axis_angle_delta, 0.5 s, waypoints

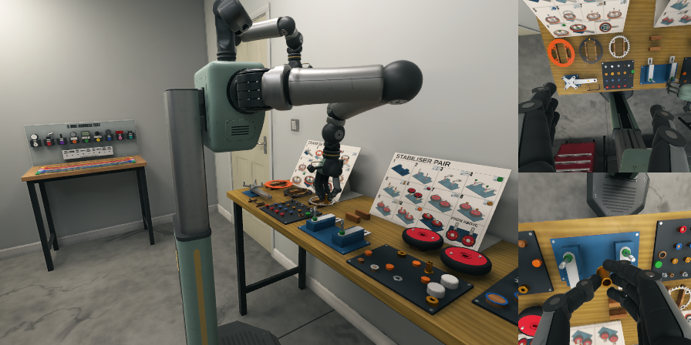R 366 -156 155, -1 8 -100, -16 98 8, 10, tips 0 -13 144, 23 7 145, 0 15 147, -23 9 145. L 431 224 529, 0 0 -100, 0 -100 0, 126, tips 0 76 145, 23 -74 147, 0 -74 147, -23 -74 147. Base. Camera -208 -980 495, 34 91 -24, 93 -36 -3

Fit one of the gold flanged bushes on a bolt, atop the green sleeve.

right position: -1.2 6.1 -1.6; rotation: 0.88 0.44 -0.17 0.2; gripper: 0.0; thumb: 0.0 0.5 -0.2; index: 0.0 0.1 0.0; middle: 0.0 -1.0 -0.4; ring: 0.0 0.0 0.0
left position: 0.0 0.2 0.0; rotation: -0.80 -0.59 -0.05 0.1
base: 0.0 0.0 0.0
